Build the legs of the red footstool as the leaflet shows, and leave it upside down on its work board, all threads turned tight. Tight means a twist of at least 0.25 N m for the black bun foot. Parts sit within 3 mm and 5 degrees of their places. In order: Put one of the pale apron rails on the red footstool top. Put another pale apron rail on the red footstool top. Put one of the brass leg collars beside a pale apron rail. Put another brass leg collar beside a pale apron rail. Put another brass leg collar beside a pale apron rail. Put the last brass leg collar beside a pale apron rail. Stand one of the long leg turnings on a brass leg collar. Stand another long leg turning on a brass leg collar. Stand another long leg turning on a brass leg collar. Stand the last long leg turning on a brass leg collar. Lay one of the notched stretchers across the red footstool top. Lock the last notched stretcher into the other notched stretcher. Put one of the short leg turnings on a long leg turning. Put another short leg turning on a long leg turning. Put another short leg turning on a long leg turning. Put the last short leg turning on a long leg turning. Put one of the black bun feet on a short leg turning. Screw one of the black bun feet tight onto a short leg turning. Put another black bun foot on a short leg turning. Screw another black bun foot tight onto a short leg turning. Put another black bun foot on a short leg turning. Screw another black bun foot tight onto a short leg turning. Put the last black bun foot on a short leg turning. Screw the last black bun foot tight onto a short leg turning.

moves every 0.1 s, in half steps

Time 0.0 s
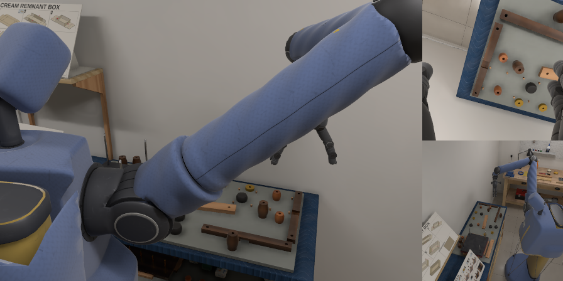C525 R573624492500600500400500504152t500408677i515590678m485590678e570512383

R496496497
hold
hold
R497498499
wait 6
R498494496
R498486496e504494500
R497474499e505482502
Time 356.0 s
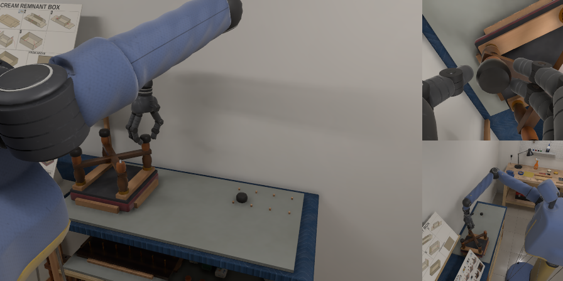C525 R435643571496600498432496426050t500463676i515536678m485536678e504517496

R497496500504412502500
R497498497504406502500
R496496498504404502500
R497496500504404502500e479468503
R496496498504404502500
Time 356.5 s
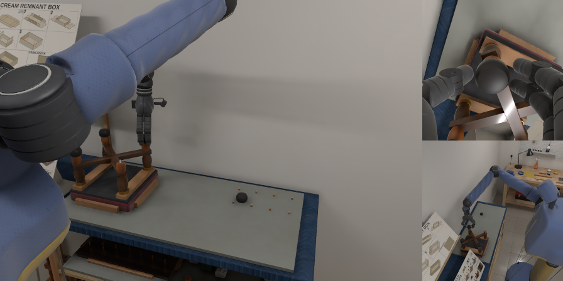C525 R434643571496600498517499401050t500463676i515536678m485536678e500509496

R496496498504402502500
R497498497504402502500e476470503
R497496497504400502500
R497496497504398502500
R497496497504400502500t500502501i500497500m500497500
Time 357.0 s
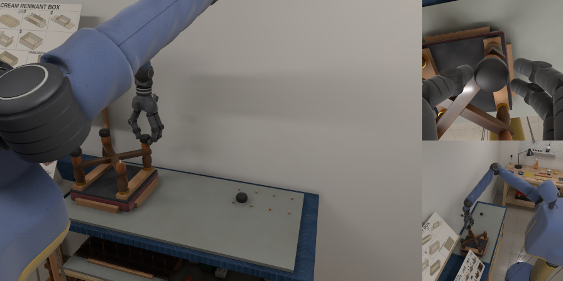C525 R434643571496600499591503458050t500463676i515536678m485535678e493499496

R497498497501416502500t500510501i500489500m500489500e487490503
R497496500501438502500t500502500i500498500m500497500e508516503
R497498500501464502500t500507498i500495499m500495499e521530503
R500500497502486499500t500511495i500493497m500494497e518528503
Rt500514495i500491497m500491497
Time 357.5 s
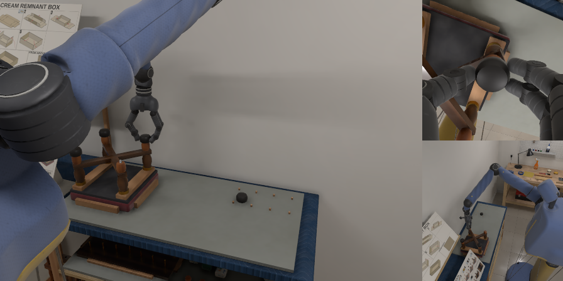C525 R434643571496600499600504498037t500468676i515528677m485528677e495500496

R499498496500500500500t500516496i500490498m500490498
Rt500516496i500491498
Rm500491498
R500496497500504500500
R499496498499536498500
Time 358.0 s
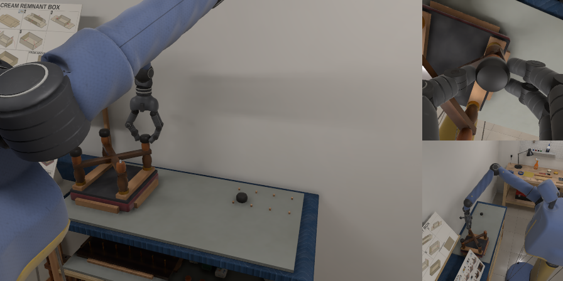C525 R434643571496600499600504493037t500468676i515527677m485527677e495501496

R499498498496578498500
R499496498496598498500
R500498497496600498500
R500498497497598497500e520540501
R499496498497598497500
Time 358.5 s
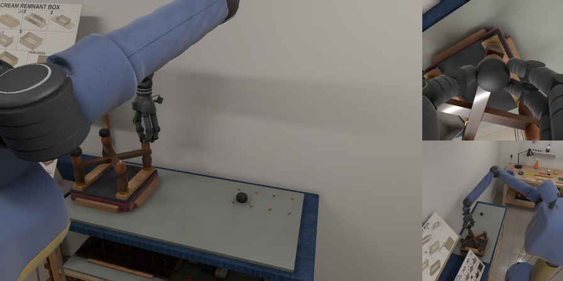C525 R434643571496600499557502418036t500468676i515527677m485527678e502511496

R499496498496600498500
R499498498496600498500e511536504
R500498497495598497500
R500496497495598497500
R500496497496598498500
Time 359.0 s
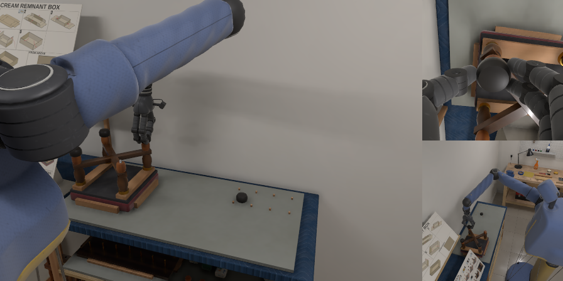C525 R434643572496600499467498406036t500469676i515528678m485528678e506520496

R500498497496598498500t500514496i500490497m500489496e511536501
R499496496494598500500
R499496496494598500500e507532502
R499498496496598498500
R497496497496598498500
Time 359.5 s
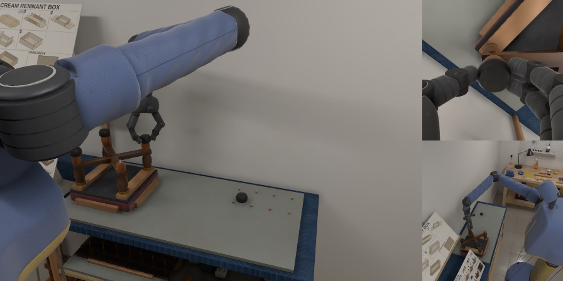C525 R435643571496600500404496471036t500470676i515529678m485529678e509529495

R497496497494594500500e503528503
R497496497496594498500
R496496495496594498500
R496496498497592500500
R496496498497592500500e501522502
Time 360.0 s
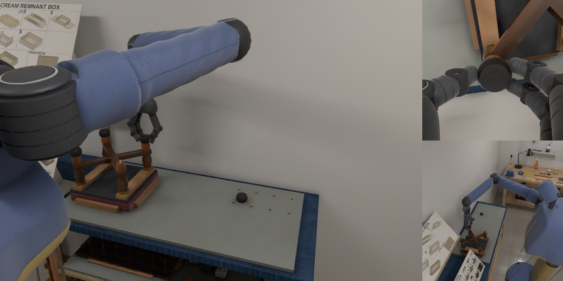C525 R435643571496600500418497557036t500470676i515529678m485529678e511536495

R496496498497594500500
R496496498497590500500e503514500
R496496498497588500500e494488502
R496496498496578498500t500509498i500491498m500491498
R499496498499548498500t500503500i500498500m500498500e500498500
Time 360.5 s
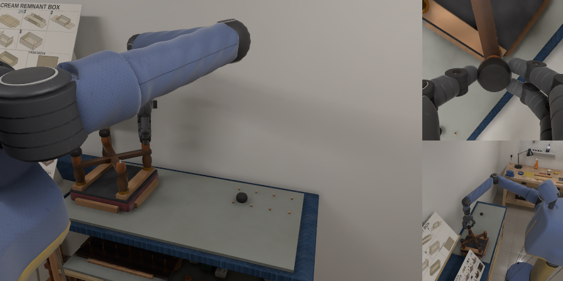C525 R434643571496600499483500599037t500469676i515529678m485529677e511537496

R499496498500518500500t500499500i500501500m500501500e496484501
R497498497500502500500t500498499i500503500m500503500e497482500
R497500497500486500500t500498499i500504500m500504500e496486501
R497500500501450502500t500496500i500504500m500504500e496482501
R497498500503418500500t500497500i500504500
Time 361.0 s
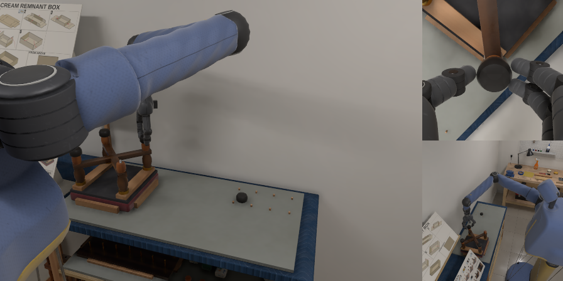C525 R435643571496600499462499593046t500465676i515534678m485534678e510531496

R497496500504406502500t500497501m500502500e494476500
R497498497504404502500m500502500
R499496498504402502500e490472501
R499498498503402500500t500499500
R497496500503402500500
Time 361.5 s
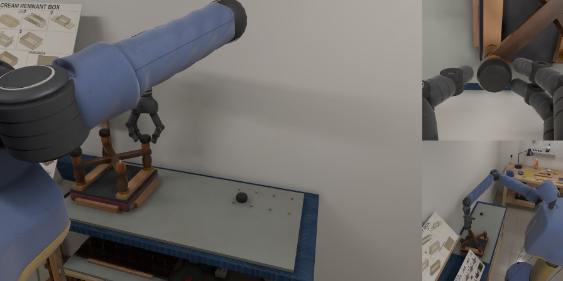C525 R435643571496600499403497524050t500463677i515536678m485536678e507523496

R496498498504404502500e489474502
R497496500504408502500
R499496498503414500500e491488502
R499498498503416500500
R497498500504410502500
